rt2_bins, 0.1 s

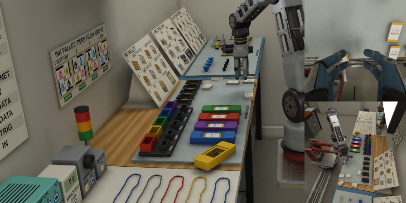R 577 -407 901, 0 1 -100, -2 -100 -1, 41, tips 18 -29 146, 18 29 146, -18 29 146, -18 -29 146. Base. Camera 406 1586 1506, 28 -90 -33, -96 -26 -11

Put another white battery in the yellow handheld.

0 125 106 125 128 128 128 172 128 128 128 128 128 128 128 128 128 128 128 128 128 128 128
